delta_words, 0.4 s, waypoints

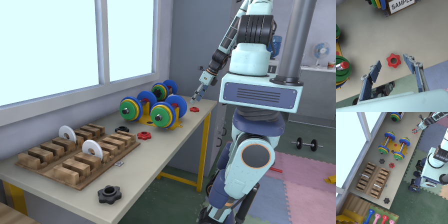R 185 312 1211, -35 91 21, 53 1 85, 78. Base. Camera 377, 2 31 95, 100 -5 0

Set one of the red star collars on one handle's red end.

R right 2 down 45 tipaway 1 B500500500
